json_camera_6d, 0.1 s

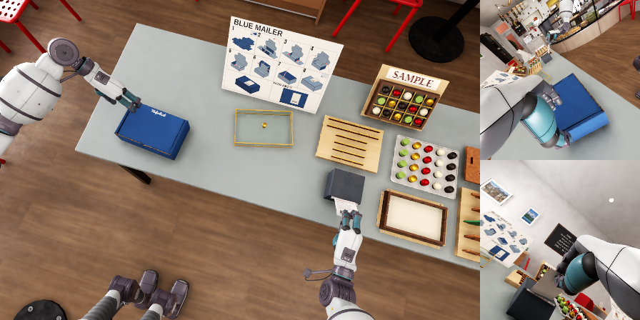R 357 188 976, 30 -57 77, 18 -76 -63, 0, tips 21 48 152, 29 63 155, 6 66 153. L -437 -208 1092, 6 33 94, -93 -32 17, 69, tips 21 -13 153, 30 -103 155, 6 -103 154. Base. Camera 1936, 2 -29 -96
{"right": {"position": [0.357, 0.188, 0.976], "rotation": [-0.938, -0.322, 0.127, 0.176, -0.758, -0.628], "gripper": 0.000, "thumb": [0.021, 0.048, 0.152], "index": [0.029, 0.063, 0.155], "middle": [0.006, 0.066, 0.153]}, "left": {"position": [-0.437, -0.208, 1.092], "rotation": [-0.361, 0.888, -0.286, -0.931, -0.324, 0.167], "gripper": 0.069, "thumb": [0.021, -0.013, 0.153], "index": [0.030, -0.103, 0.155], "middle": [0.006, -0.103, 0.154]}, "base": [0.000, 0.000, 0.000]}

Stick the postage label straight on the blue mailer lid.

{"right": {"position": [0.350, 0.187, 0.969], "rotation": [-0.938, -0.322, 0.126, 0.176, -0.758, -0.628], "gripper": 0.000, "thumb": [0.023, 0.062, 0.147], "index": [0.029, 0.052, 0.150], "middle": [0.006, 0.062, 0.152]}, "left": {"position": [-0.436, -0.208, 1.092], "rotation": [-0.359, 0.888, -0.286, -0.931, -0.322, 0.168], "gripper": 0.068, "thumb": [0.022, -0.014, 0.153], "index": [0.030, -0.101, 0.155], "middle": [0.006, -0.101, 0.154]}, "base": [0.000, 0.000, 0.000]}
